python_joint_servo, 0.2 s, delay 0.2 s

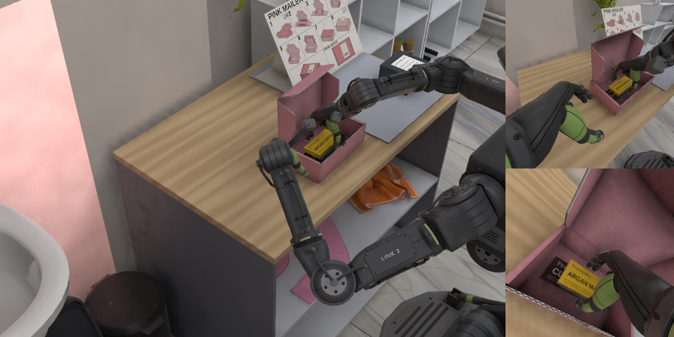R joints 85 8 -81 86 50 -85 71, 548 58 47, 0 0 -100, 100 9 0, 72, tips 15 3 124, 24 90 126, 6 90 126, -10 41 63, -21 39 56. L joints 47 60 -19 102 95 -79 25, 476 264 132, -15 -55 -82, -96 26 0, 69, tips 15 -4 124, 24 -89 125, 6 -89 125, -10 -40 66, -22 -39 60. Torso joints 249. Base. Camera -291 1198 1175, 53 -54 -66, -72 -69 -1
right.servo_j([1.492, 0.148, -1.417, 1.496, 0.868, -1.486, 1.234])
right.gripper.move(0.072)
right.move_thumb(0.015, 0.003, 0.124)
right.move_index(0.024, 0.090, 0.126)
right.move_middle(0.006, 0.090, 0.126)
right.move_ring(-0.010, 0.041, 0.063)
right.move_little(-0.021, 0.039, 0.056)
left.servo_j([0.818, 1.045, -0.333, 1.775, 1.656, -1.386, 0.438])
left.gripper.move(0.069)
left.move_thumb(0.015, -0.004, 0.124)
left.move_index(0.024, -0.089, 0.125)
left.move_middle(0.006, -0.089, 0.125)
left.move_ring(-0.010, -0.040, 0.066)
left.move_little(-0.022, -0.039, 0.060)
torso.move(0.249)
base.move(0.000, 0.000, 0.000)

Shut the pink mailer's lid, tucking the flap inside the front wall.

right.servo_j([1.560, 0.158, -1.356, 1.548, 0.912, -1.564, 1.225])
right.gripper.move(0.056)
right.move_thumb(0.015, 0.016, 0.124)
right.move_index(0.024, 0.079, 0.126)
right.move_middle(0.006, 0.078, 0.126)
right.move_ring(-0.010, 0.040, 0.066)
right.move_little(-0.022, 0.039, 0.060)
left.servo_j([0.782, 1.002, -0.358, 1.831, 1.550, -1.276, 0.652])
left.gripper.move(0.070)
left.move_little(-0.021, -0.039, 0.060)
